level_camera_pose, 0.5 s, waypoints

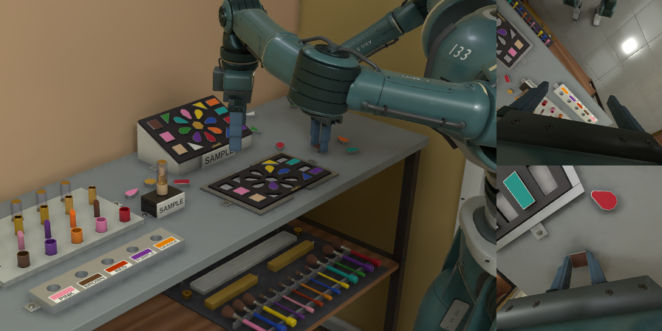R 211 815 1911, -1 100 -1, -53 0 85, 29. L 1 547 1334, 0 100 0, -6 0 -100, 110. Base. Camera 1672, 1 42 91, 100 -3 0
R553704728499600499447500585029 L500637583500600500494500400110 B500500500

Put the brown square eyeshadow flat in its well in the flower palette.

R551698726499600500446500584026
